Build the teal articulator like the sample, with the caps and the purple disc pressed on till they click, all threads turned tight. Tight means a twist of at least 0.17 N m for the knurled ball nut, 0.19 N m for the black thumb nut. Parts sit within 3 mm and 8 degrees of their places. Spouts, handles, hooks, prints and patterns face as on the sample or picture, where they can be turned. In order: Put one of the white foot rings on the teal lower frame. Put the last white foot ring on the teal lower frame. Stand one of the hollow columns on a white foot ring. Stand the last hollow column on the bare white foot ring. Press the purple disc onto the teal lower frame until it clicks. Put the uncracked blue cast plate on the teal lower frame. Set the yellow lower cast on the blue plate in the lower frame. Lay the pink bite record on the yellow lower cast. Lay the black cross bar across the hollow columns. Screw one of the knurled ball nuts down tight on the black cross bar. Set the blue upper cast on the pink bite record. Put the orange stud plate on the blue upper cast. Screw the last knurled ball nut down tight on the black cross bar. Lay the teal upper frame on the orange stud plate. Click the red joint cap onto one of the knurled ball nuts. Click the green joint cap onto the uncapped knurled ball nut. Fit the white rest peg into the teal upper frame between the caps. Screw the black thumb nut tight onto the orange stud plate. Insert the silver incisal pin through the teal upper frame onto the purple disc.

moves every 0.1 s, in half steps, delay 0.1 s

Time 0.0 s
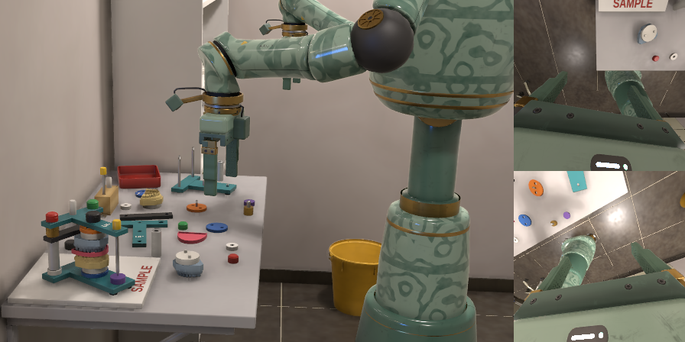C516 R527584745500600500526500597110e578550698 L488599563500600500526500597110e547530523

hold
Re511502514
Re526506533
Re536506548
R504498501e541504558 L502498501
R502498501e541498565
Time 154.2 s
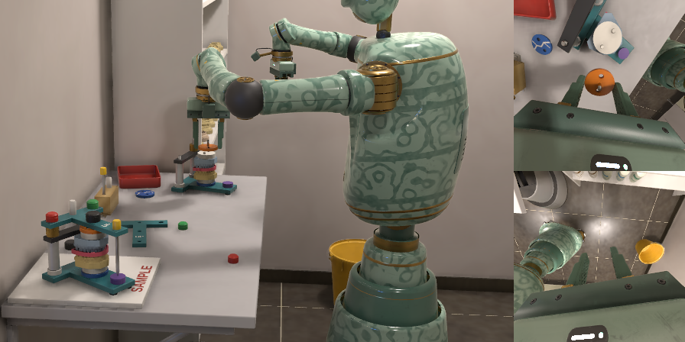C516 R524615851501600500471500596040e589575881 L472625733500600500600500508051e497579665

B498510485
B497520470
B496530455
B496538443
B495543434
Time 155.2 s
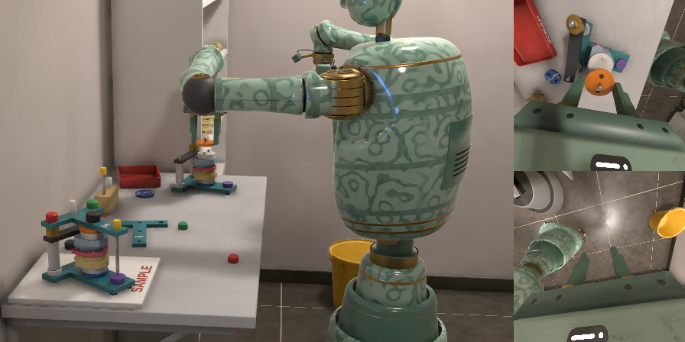C516 R558615840501600500505500600040e629575847 L469625746500600500597500475051e470579674

B497520470
B499509486
hold
L501500502
hold
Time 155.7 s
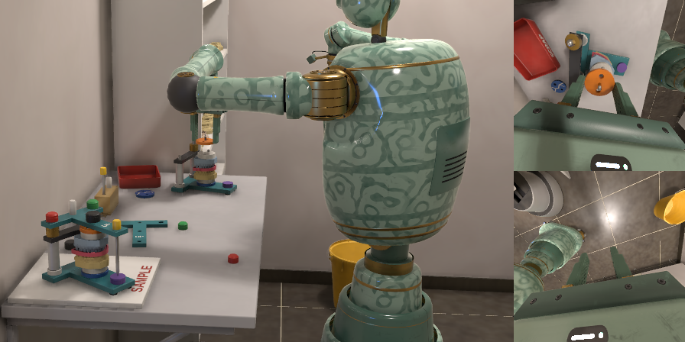C516 R566615835501600500515500599040e637575835 L469625750500600500594500466051e463579678

hold
hold
hold
L504500499
L506500500
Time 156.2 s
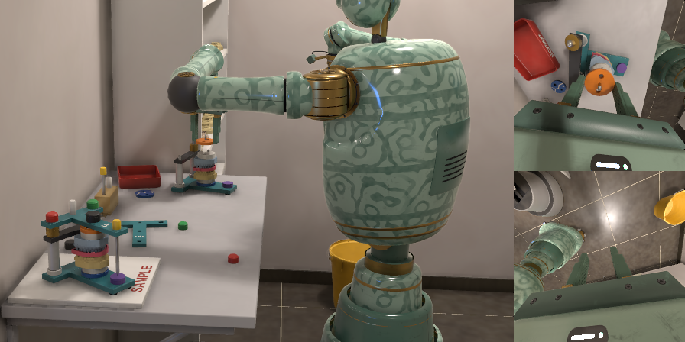C516 R566615836501600499514500599040e637575836 L469625750500600500594500466051e463579678

L504500499500498500500
hold
hold
hold
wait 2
L500514500500506500500
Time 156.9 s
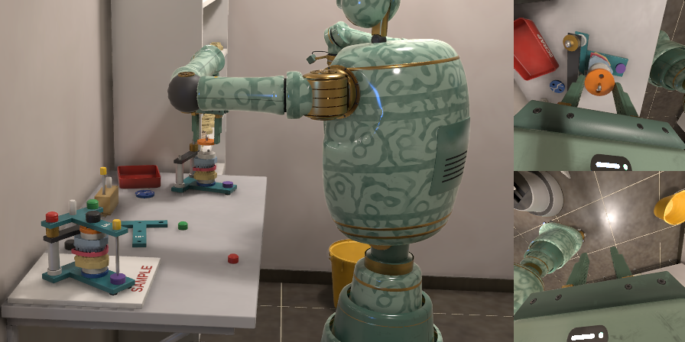C516 R566615835501600499514500599040e637575836 L470626750500600500594500467051e463579678

L500526500500510500500
L500526500
L500520500500502500500
L502516501
L500510500
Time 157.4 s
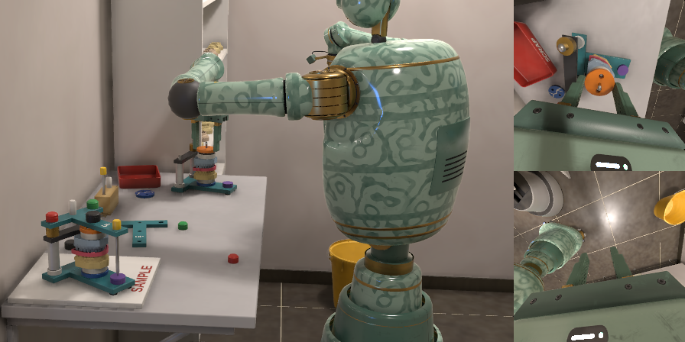C516 R566615835501600499514500599040e637575836 L470631750500600500593500462051e464583678

L501504498
hold
hold
hold
L500500500500500500513
hold
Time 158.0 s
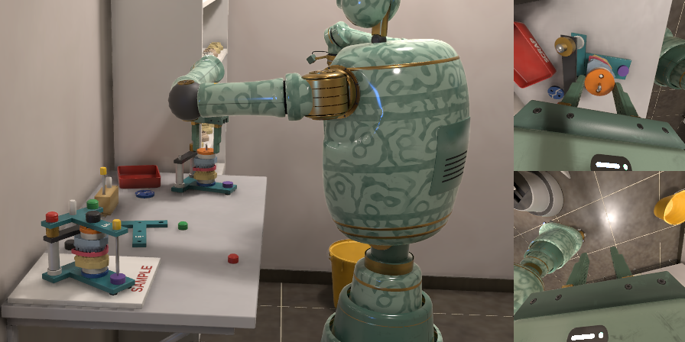C516 R566615835501600499514500599040e637575836 L470632750500600500593500462051e464583678

hold
L502500499
hold
hold
hold
L500480500
